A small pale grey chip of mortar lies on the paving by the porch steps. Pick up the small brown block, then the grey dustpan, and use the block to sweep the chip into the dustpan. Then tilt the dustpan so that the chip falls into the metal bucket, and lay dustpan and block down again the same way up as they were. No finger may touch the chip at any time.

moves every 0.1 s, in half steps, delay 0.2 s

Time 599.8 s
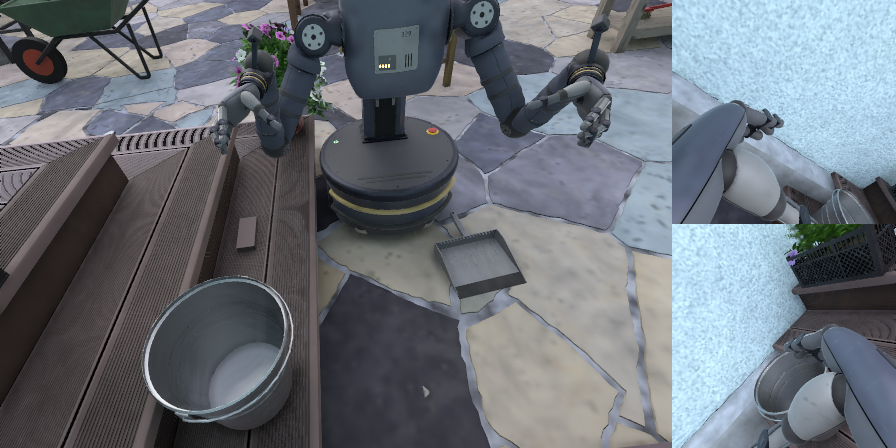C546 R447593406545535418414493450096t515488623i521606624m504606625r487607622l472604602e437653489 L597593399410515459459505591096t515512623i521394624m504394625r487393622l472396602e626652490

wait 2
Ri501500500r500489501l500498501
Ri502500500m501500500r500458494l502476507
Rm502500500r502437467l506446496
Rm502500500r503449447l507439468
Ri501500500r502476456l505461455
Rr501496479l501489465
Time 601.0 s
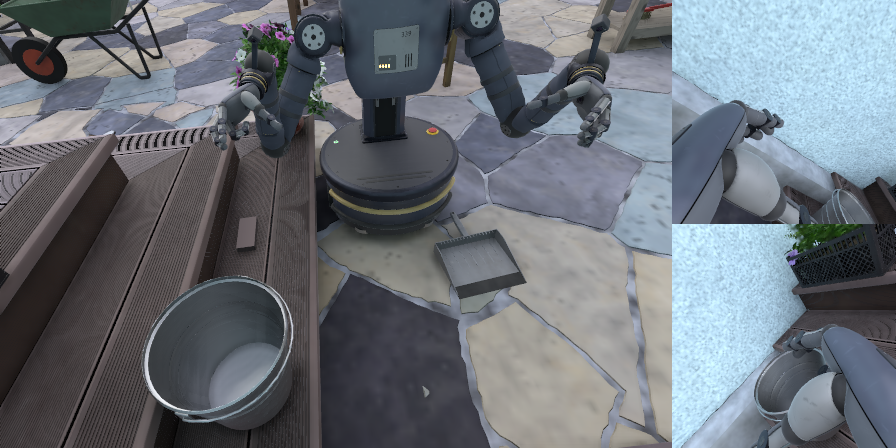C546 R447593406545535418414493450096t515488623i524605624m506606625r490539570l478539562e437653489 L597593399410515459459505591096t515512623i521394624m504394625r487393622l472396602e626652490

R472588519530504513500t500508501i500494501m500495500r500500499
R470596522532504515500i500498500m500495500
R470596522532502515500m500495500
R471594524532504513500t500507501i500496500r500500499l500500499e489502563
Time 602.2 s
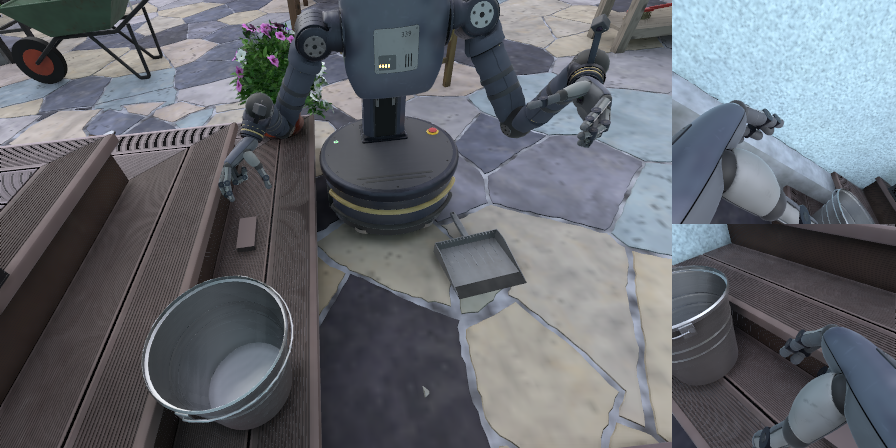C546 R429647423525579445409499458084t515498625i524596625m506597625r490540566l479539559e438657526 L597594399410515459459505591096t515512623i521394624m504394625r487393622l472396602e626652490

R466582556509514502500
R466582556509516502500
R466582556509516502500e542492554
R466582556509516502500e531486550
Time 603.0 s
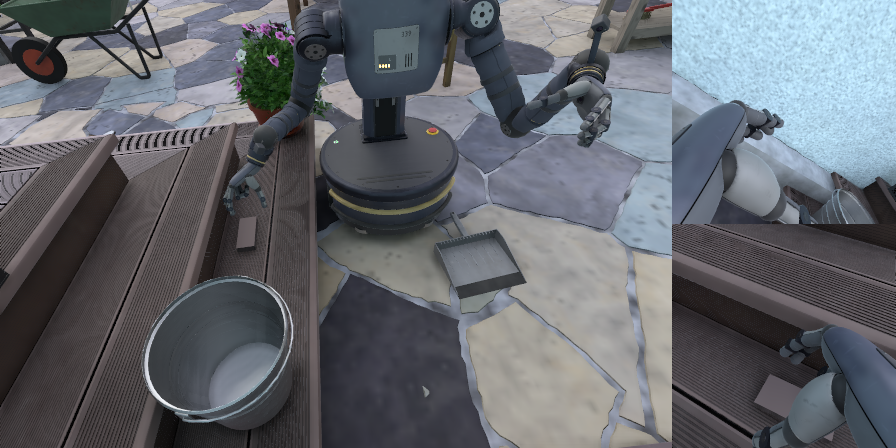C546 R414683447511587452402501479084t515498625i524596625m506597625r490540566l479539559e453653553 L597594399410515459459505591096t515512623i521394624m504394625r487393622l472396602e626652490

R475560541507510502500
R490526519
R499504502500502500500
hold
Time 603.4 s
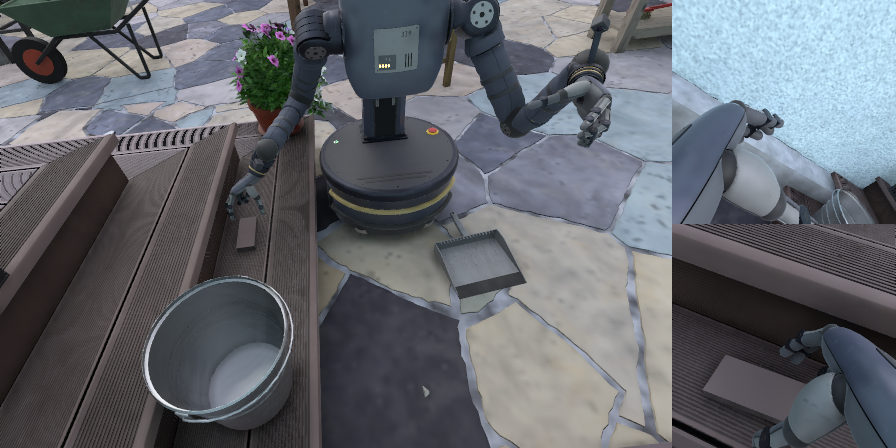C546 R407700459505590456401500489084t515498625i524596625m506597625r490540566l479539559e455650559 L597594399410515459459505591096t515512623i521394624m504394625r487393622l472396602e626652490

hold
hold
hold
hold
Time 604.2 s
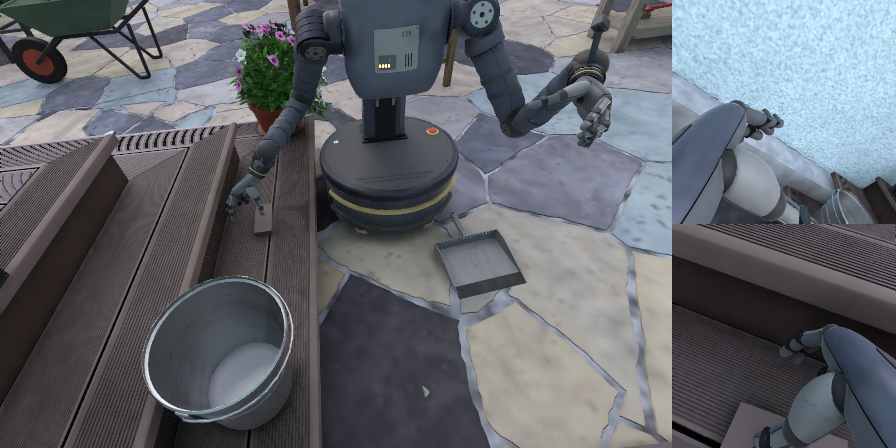C546 R407700458504590456400500490084t515498625i524596625m506597625r490540566l479539559e455650559 L597594399410515459459505591096t515512623i521394624m504394625r487393622l472396602e626652490

R509508518e491482521
R520518538e494470541
R526522547500498500500e497462546
R528522547e504464542
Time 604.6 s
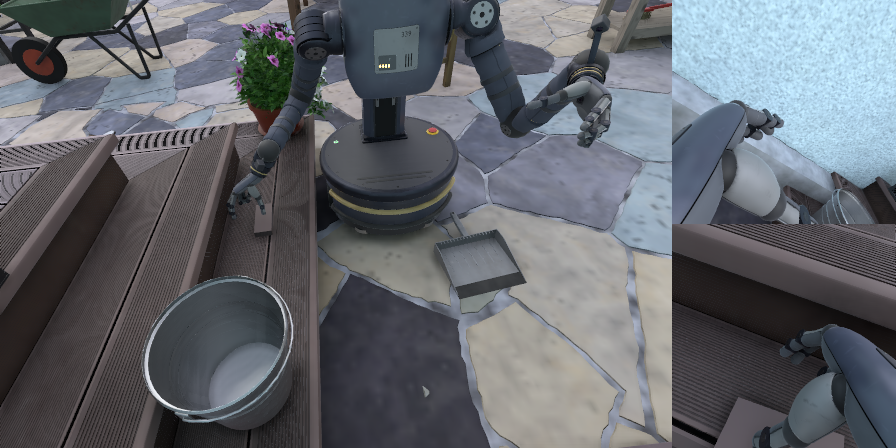C546 R409702463504590456400500490084t515498625i524596625m506597625r490540566l479539559e454647563 L597593399410515459459505591096t515512623i521394624m504394625r487393622l472396602e626653490

R526520547500498500500e501464539
R525520543e506470533
R515512527
hold
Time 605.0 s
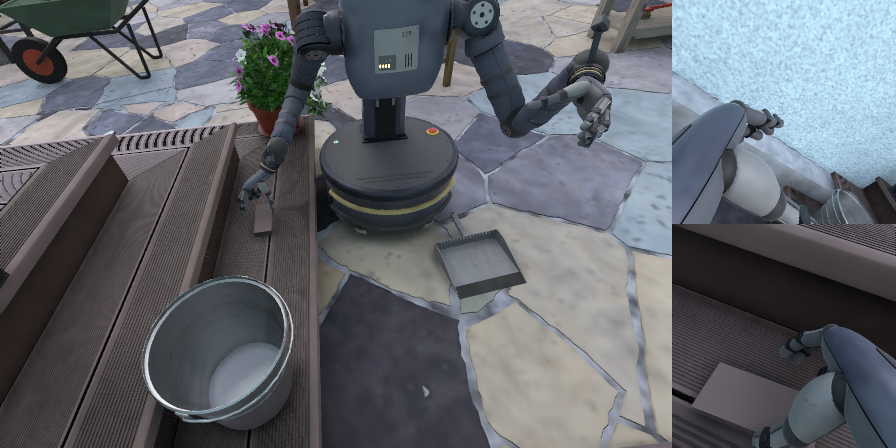C546 R414706473505590456401500489084t515498625i524596625m506597625r490540566l479539559e455640572 L597594399410515459459505591096t515512623i521394624m504394625r487393622l472396602e626653490

hold
hold
R500512500
R500524500
R500528500
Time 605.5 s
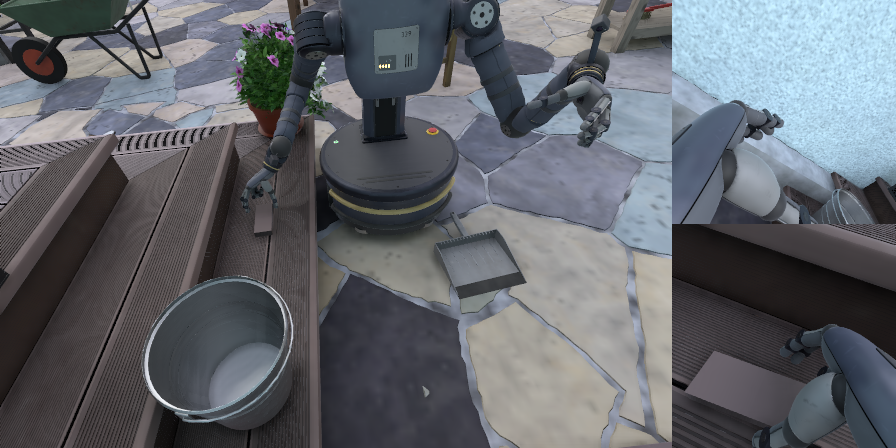C546 R415707474505590456401500489084t515498625i524596625m506597625r490540566l479539559e456639572 L597593399410515459459505591096t515512623i521394624m504394625r487393622l472396602e626652490

R500526500
R500520500
R500516500
R500514500e493500496
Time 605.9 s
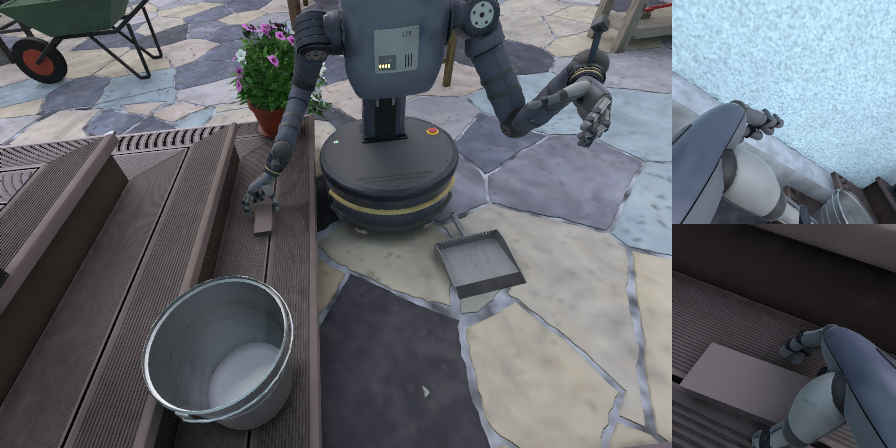C546 R415712474505590456401500489084t515498625i524596625m506597625r490540566l479539559e458642571 L597594399410515459459505591096t515512623i521394624m504394625r487393622l472396602e626652490

R502512500e485498498
R502512501
hold
hold
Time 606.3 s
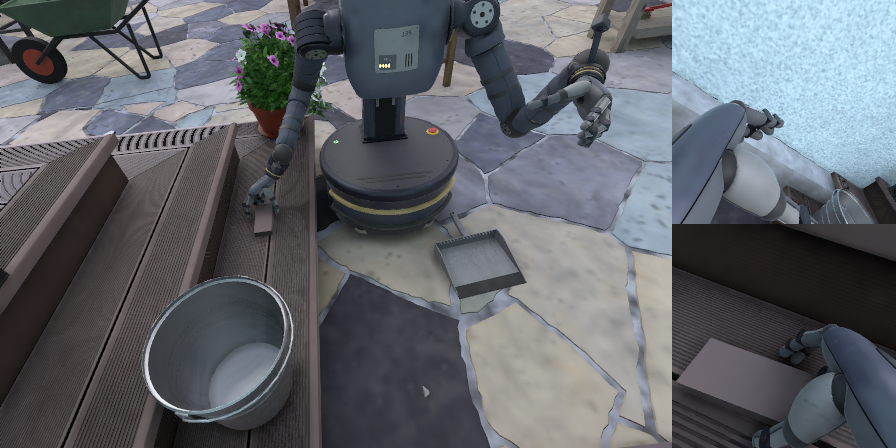C546 R415714474504590456401499489084t515498625i524596625m507596624r490540566l479539559e457642570 L597594399410515459459505591096t515512623i521394624m504394625r487393622l472396602e626653490

R502504500t500503500i500496500m499494501
R502498500t500504500i500495500
hold
Rt500504500i500495500m499495501
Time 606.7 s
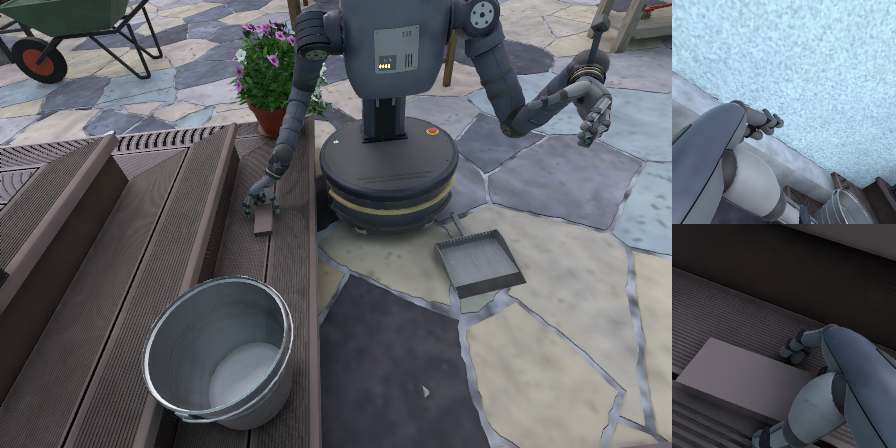C546 R415714474504590456401499489081t515499625i523594625m507596625r490540566l479539559e457642570 L597594399410515459459505591096t515512623i521394624m504394625r487393622l472396602e626653490

Rt500504500i500495500m500495500
Ri500495500
Rt500504500i500495500m500495500
Ri500495500m499495500
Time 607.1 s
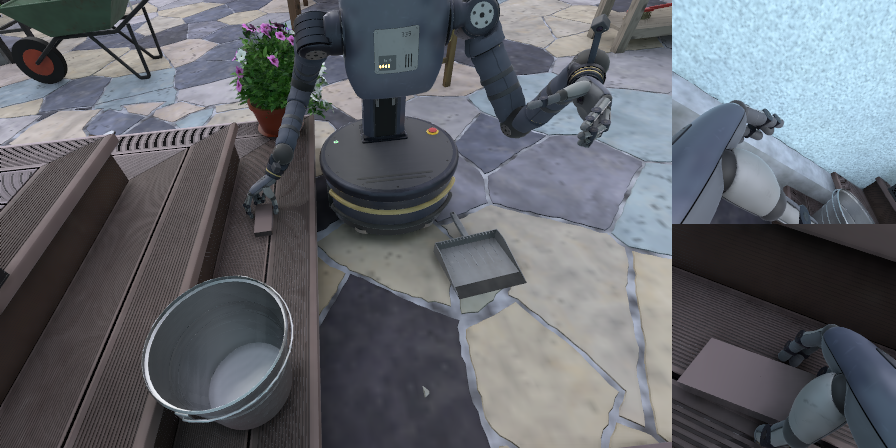C546 R415714474504590456401499489072t515503625i523589625m507591625r490540566l479539559e457642570 L597593399410515459459505591096t515512623i521394624m504394625r487393622l472396602e626653490

Rt500504500i500495500m499495500
Rt500503500i500495500m499495500
Rt500504500i500495500m500495500
Ri500501500m500495500
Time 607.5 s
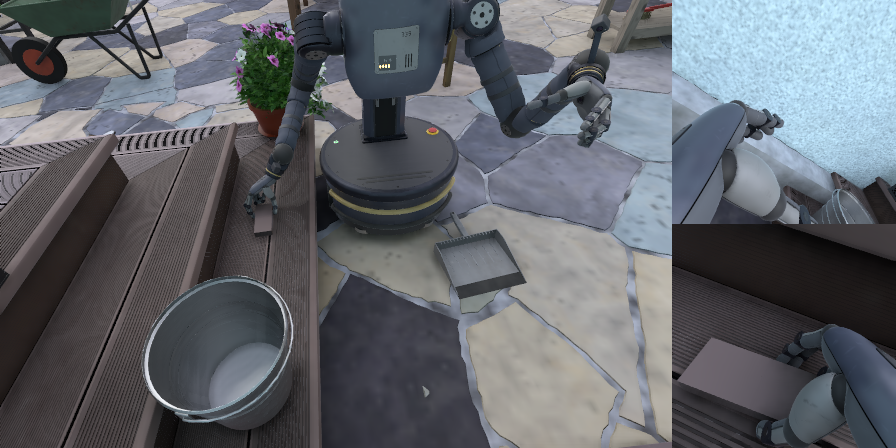C546 R415714474505590456401500489061t515508625i523582625m507586625r490540566l479539559e456642570 L597593399410515459459505591096t515512623i521394624m504394625r487393622l472396602e626653490

Rt500499500i500501500m500495500
Rm500495500
R502498501t500500499m499500500 L496500501500502498500t500496501i500504501m500504500r500504500l500503502
R508484500t500514499i500494499m499495499r500500499l500500499 L478506503497508488500t500489501i500512501m500512500r500512500l500509505
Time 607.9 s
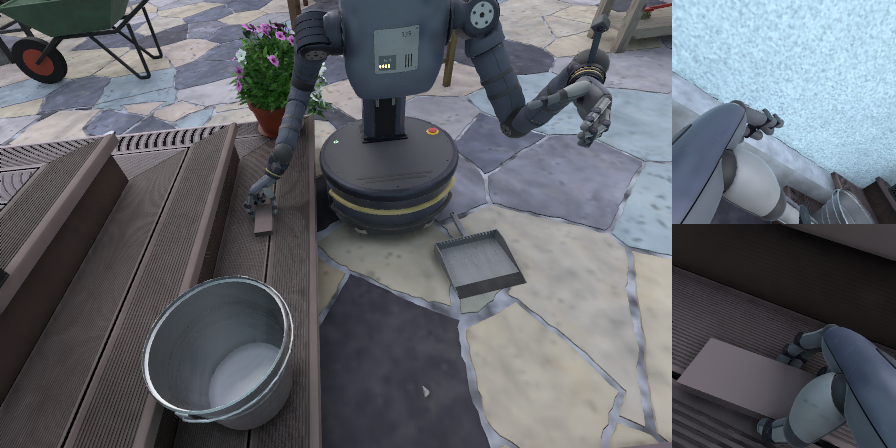C546 R415714474505590456401500489059t515508625i524582626m507582625r490540566l479539559e456642570 L597593399410515459459505591096t515512623i521394624m504394625r487393622l472396602e626653490

R516466498t501528496i499487498m499489497r500500497l500500497 L460512506494516477500i500513501m500512500r500512500
R524458488500498500500t502535493i499482497m500483496l501500497e477482508 L452518506493520473500t500487500i500512500m500512500r500512500l501509504
R533460473r500500497e468490497 L452522508491522473500t500488500i500511500m500512500r500512500l501510503
R543474450500496500500t504535492i499481497m500481496r500500497l501501498e482516478 L453526510491522473500t500487500i500511500m500512500r500512500l501510502
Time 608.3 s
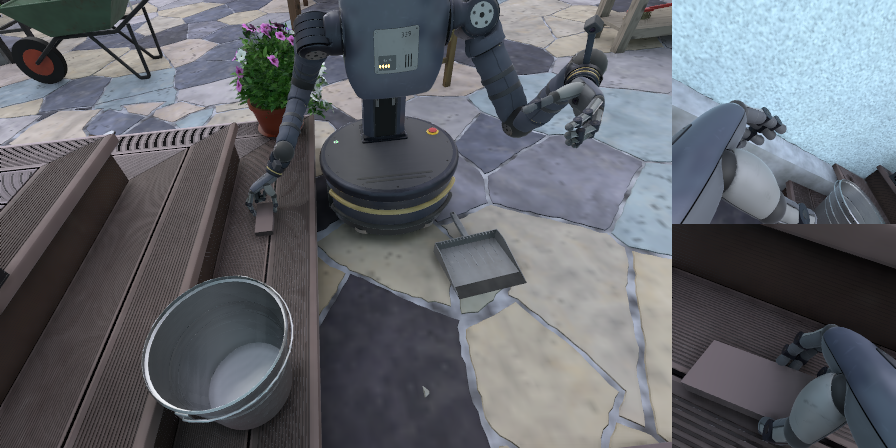C546 R417711474505590456401500489055t515511624i524581625m506581625r490540565l479539558e457641572 L592595400409522464466510593083t515503624i521406626m504404625r487403622l472403606e628652490

R550486434500494500500l500500498e498538459 L455528511493522473500t500497500i500500499m500501500r500506500l500506501
R550494428500492500500i498481497r500500497l500500498e504546450 L458530512493522473500t500489500i500504500m500501500r500505500l500505500
R552494425498492499500r500500497l500500498e507546447 L461532516491522473500t500498500i500503500m500504500r500503500
R554494425498492499500e508546442 L463536517491522473500t500496500i500505500m500505500r500503500l500503500
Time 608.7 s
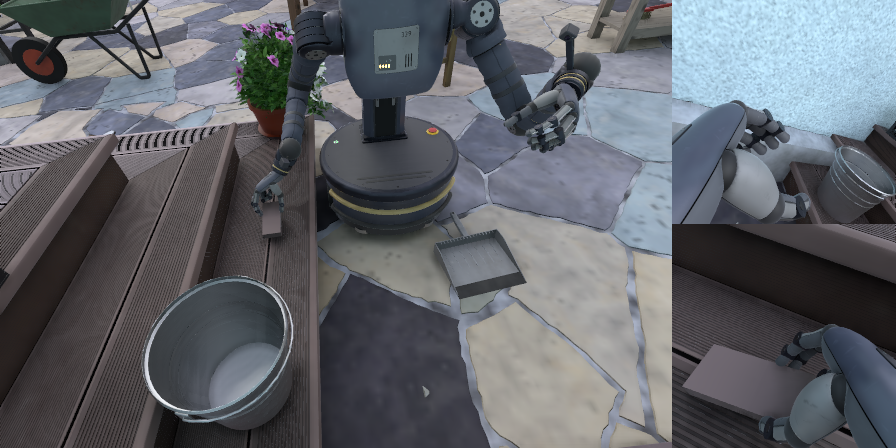C546 R426705464506590457401500486054t515511624i524580625m507580625r490540561l479540555e453643567 L582601402411539478485521597058t515490624i521417625m504416625r488417622l473414609e630649488

R554494427500492500500t504536492r500501497l500501498e510544440 L465538519494524475500m500505500
R552496427500492500500e511540437 L468540520494524475500t500488499i500506500
R552494427498492500500e515536437 L472542521494524475500t500501500i500501500m500501500
R554494427498492499500e510534434 L475546523494526475500t500502500
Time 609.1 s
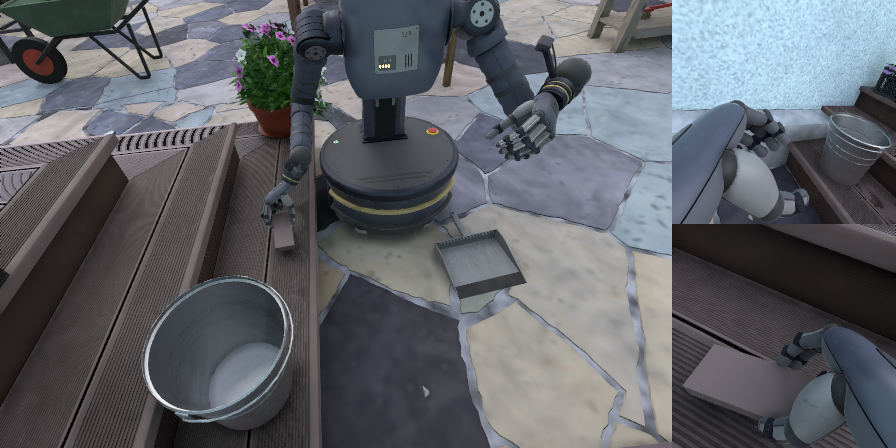C546 R437704448509590457402500480054t515511624i524580625m507580625r490540558l479540553e455653555 L574610406417555490506527596051t515486624i521420625m504419625r488420622l473418609e632648488

R554494427500492498500m499483496r499501499l500501499e497528431 L479548524494526477500
R552494427500490500500e490522426 L482552527494526477500
R553494429498492500500e503520427 L484554529494526477500
R553496429498492500500r500502499 L489556531495528479500
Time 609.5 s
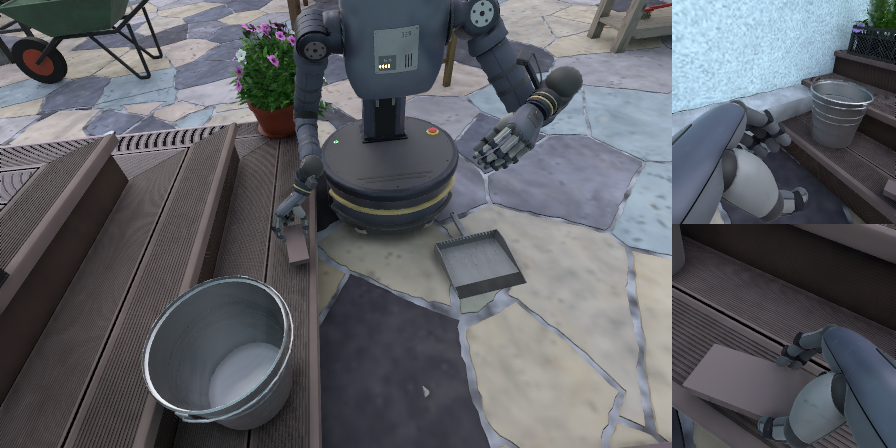C546 R451703430512590457403500474054t515511625i524580625m506580625r490541556l478541551e457662536 L568621412430571503532528591049t515485624i521421625m504420625r488420622l473418609e634647488

R552494427500492498500e512516425 L494558532495528479500
R552494427500492498500e499510420 L499562537497528478500
R552494427500492500500e505506420 L503562538497528478500
R553494429500492500500e516504424 L510564541497530480500
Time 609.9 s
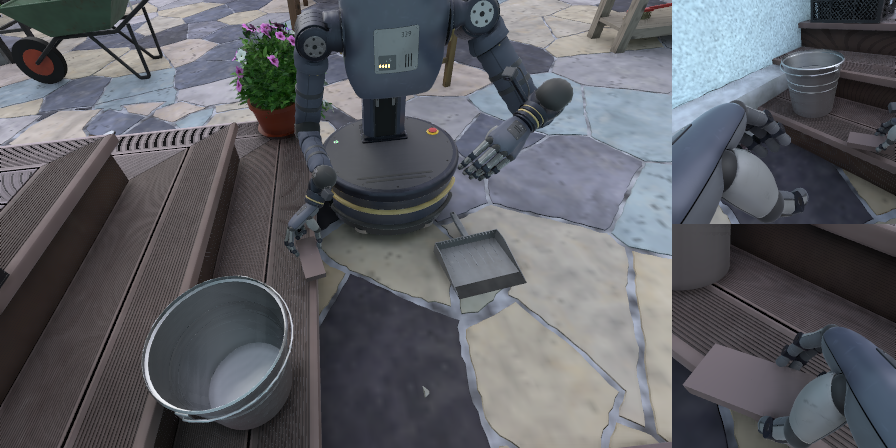C546 R462702415514590458405500468054t515511625i523580625m506580625r490543556l478542551e459665519 L567635419445582513554524580050t515485624i521421625m504420625r488420622l473418609e636646491

R554492427498492499500e505498420 L515568546498530482500
R554494427500492498500e502492417 L522570548500530484500
R552494427500492500500e500486416 L527570553500532484500
R553494429500492500500e509484418 L534568555501530485500
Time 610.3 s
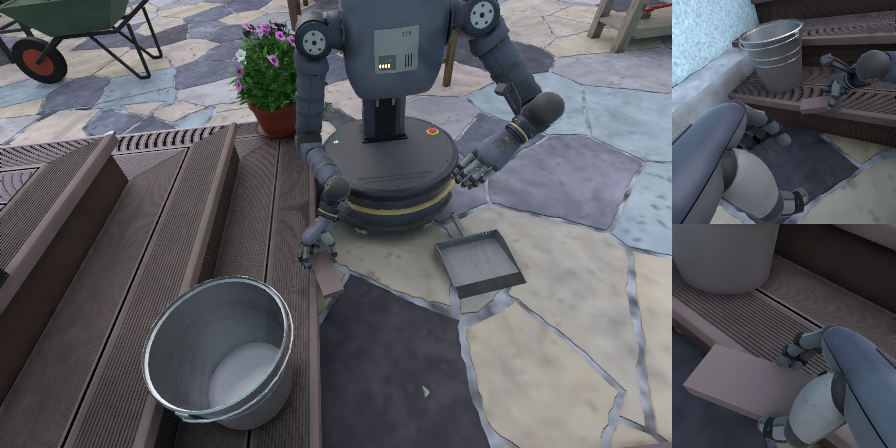C546 R473702401517589458407500463054t515511625i523580625m506580625r490543556l478542551e461666506 L569647428459589521571517568050t515485624i521421625m504420625r488420622l473418609e639646495

R550494428500492500500e509478418 L539566558503528487500
R554494427500490498500e508472414 L543562559503528489500
R552492427498490500500e512468417 L548560560504526491500
R551492430498492500500e531470426 L550556562504524493500
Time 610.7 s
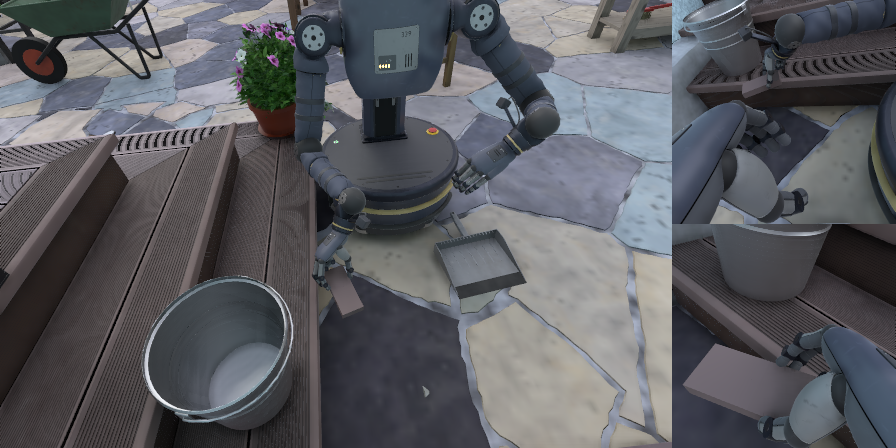C546 R484701385519590460409500458054t515511625i523580625m506580625r490543556l478542551e463662488 L577663440475592529586508550050t515485624i521421625m504420625r488420622l473418609e644645503

R553494429500492500500e547470433 L551550564505522495500
R552494427500492500500e554466433 L554546567505520497500
R552492427500492498500 L556544569506518499500
R552492427500492498500 L557540571506516501500
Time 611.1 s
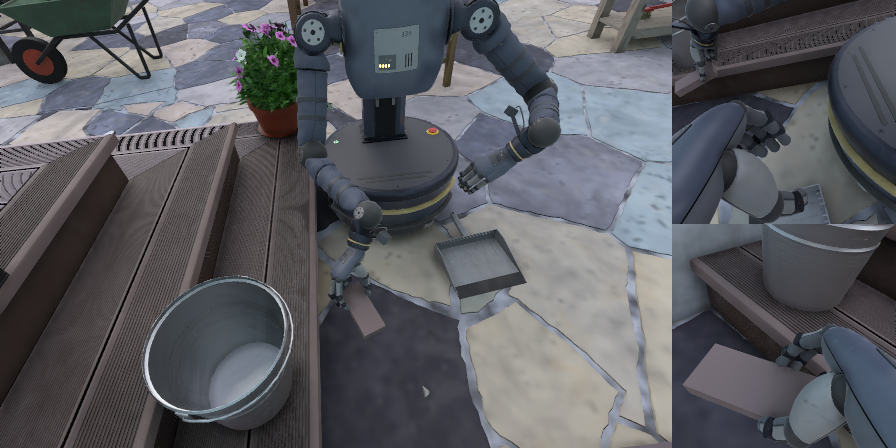C546 R498700368521590462413500452054t515511625i523580625m506580625r490543556l478542551e472653468 L589676456487592536595501532050t515485624i521421625m504420625r488420622l473418609e651640517

R549494432500492500500 L553534565506514501500
R531494459 L533520541
R511496487 L512506514
hold
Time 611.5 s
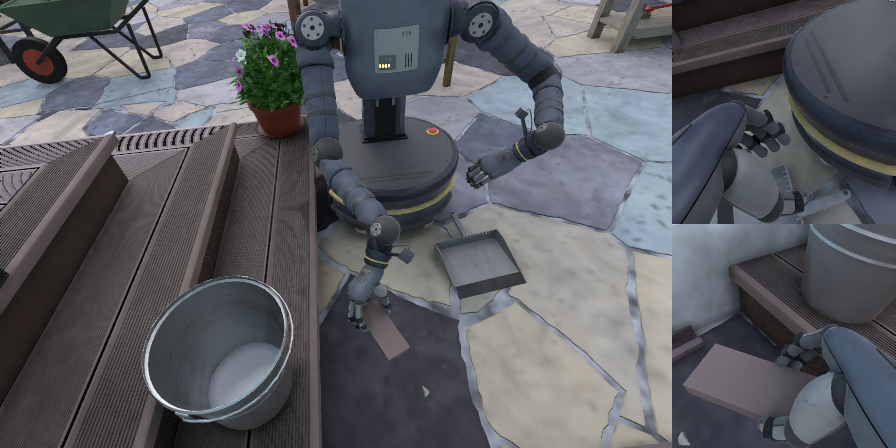C546 R508699353523590463415500447054t515511625i523580625m506580625r490543556l478542551e484643456 L601684470491591541598500521050t515485624i521421625m504420625r488420622l473418609e656633526

hold
L500500500
R498506500e498508500 L500506500e498510500
R500516500e498518500 L500516500e498522500
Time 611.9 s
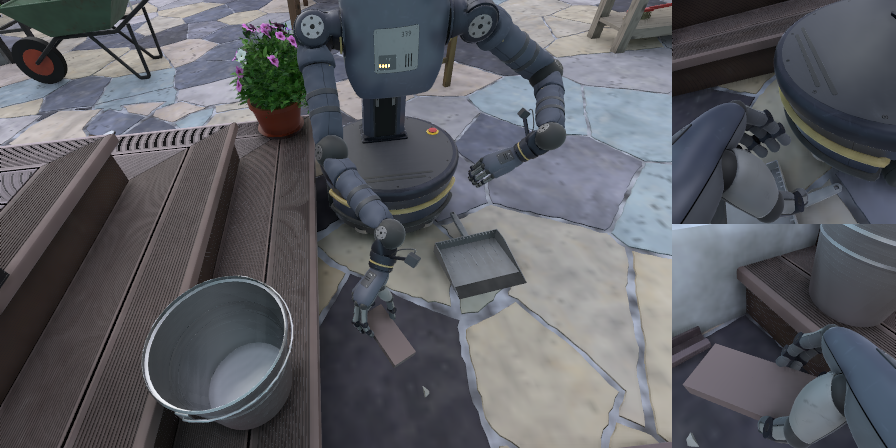C546 R509699352523590463415500447054t515511625i523580625m506580625r490543556l478542551e484643456 L601684471491591541598500521050t515485624i521421625m504420625r488420622l473418609e656633526

R500526500e498530500 L500526500e498530500
R500534500e498538500 L500536500e500538500
R500544500e500542500 L498546500e498544499
R500552500e502542500 L498552500e498546499
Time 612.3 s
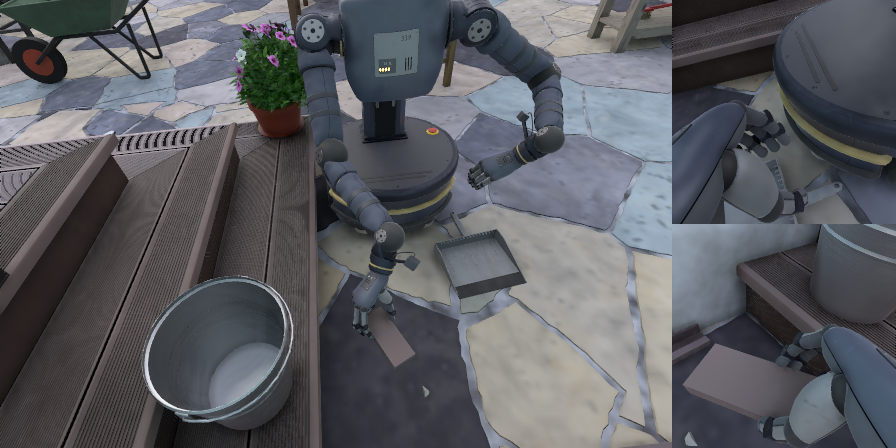C546 R509702352523590463415500447054t515511625i523580625m506580625r490543556l478542551e484646456 L601688471491591541598500521050t515485624i521421625m504420625r488420622l473418609e655637527

R500548500e502542500 L500550500e498544499
R500542500e500542502 L502544500e500542500
R500540500t502536491e500542500 L500540500e500542500
R500540500e498542500 L500542500e500542500
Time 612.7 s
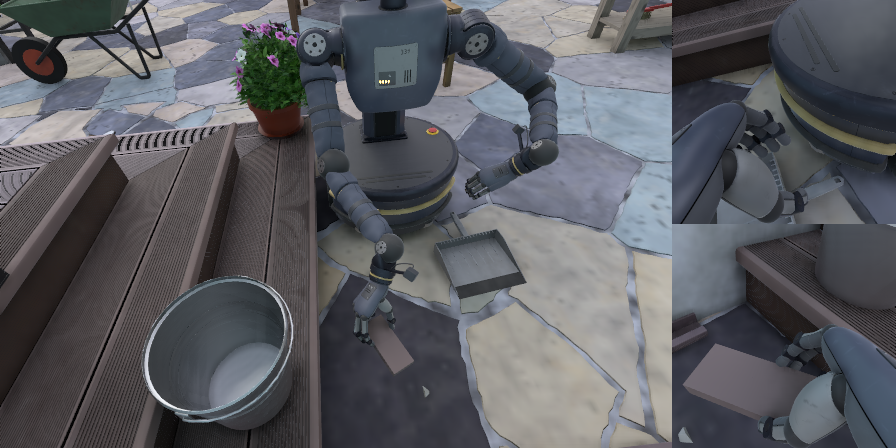C546 R509713352523590463415500447054t515511625i523580625m506580625r490543556l478542551e484655455 L601699471491591542598500521050t515485624i521421625m504420625r488420622l473418609e655647527

R500536500e498544500 L500540500e500542500
R500536500e499544502 L500540500e500542500
R498540500e498542500 L500540500e500542500
R500542500e500542500 L500542500e500540500
